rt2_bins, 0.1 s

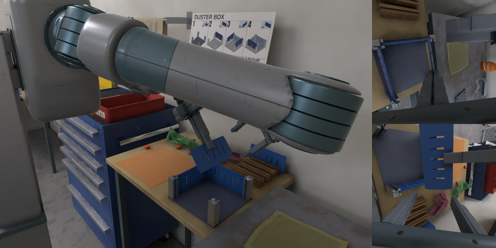R 528 -250 1057, -2 68 -73, 9 73 67, 82. L 430 -202 1049, 10 -62 -78, 13 -77 63, 2. Base. Camera -90 -815 1428, 54 77 -36, 82 -57 1

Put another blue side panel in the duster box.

0 133 121 127 125 132 115 97 128 125 127 133 129 128 255 128 128 128
